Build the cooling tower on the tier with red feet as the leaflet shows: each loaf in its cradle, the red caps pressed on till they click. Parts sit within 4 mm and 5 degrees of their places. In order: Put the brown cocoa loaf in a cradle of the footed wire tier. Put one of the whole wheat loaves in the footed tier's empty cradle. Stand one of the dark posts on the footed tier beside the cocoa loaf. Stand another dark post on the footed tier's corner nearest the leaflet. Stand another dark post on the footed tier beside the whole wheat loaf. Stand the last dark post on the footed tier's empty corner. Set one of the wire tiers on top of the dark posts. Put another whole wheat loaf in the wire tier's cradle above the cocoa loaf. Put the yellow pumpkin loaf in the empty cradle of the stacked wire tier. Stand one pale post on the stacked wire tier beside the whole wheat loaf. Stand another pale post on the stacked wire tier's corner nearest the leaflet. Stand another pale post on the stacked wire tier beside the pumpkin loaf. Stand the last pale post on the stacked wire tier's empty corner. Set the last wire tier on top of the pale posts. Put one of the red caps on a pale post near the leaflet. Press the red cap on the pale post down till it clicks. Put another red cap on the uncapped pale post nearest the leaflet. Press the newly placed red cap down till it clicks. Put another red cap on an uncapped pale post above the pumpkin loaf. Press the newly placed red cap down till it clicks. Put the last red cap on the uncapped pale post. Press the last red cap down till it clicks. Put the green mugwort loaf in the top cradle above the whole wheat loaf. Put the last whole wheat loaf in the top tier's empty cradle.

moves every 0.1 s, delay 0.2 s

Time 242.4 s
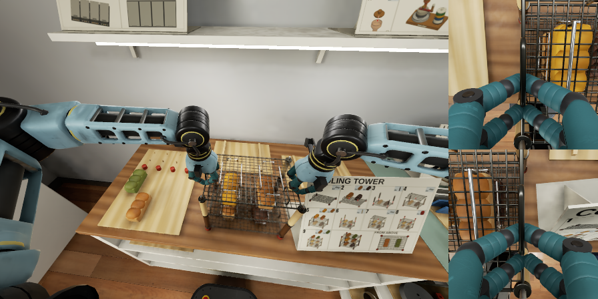C544 R557599315501599515599500490000t518496630i519502629m481506630r481495630e616532260 L485599323502599515599500489000t518502629i519497629m481495630r481506630e409537300 E506544

Ri500488494
R499500499
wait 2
R500500499t500511495 L500500499
R500501500
L500500500
R499499499t500505498i500495498m500494498r500506498 L499499499
Rt500503499i500499499m500498499r500502499 L500499499
Rt500502499i500499499
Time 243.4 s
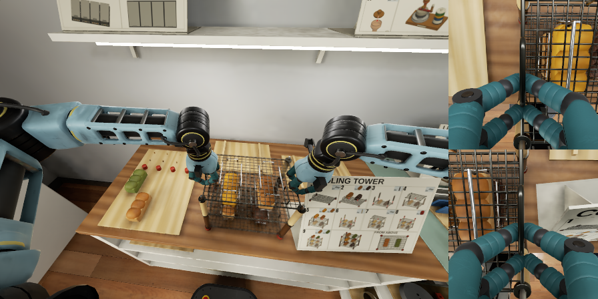C544 R557599315501599515599500490000t518494631i519505630m481507631r481495630e616532261 L485599323502599515599500489000t518503630i519495630m481495630r481506630e409538300 E506544

R500500499
hold
hold
R500499499i500498499r500502499 Li500512494m500513494r500488494
R500498499t500497500i500503500m500502500r500497500 L500498500t500502500i500502498m500504497r500496497
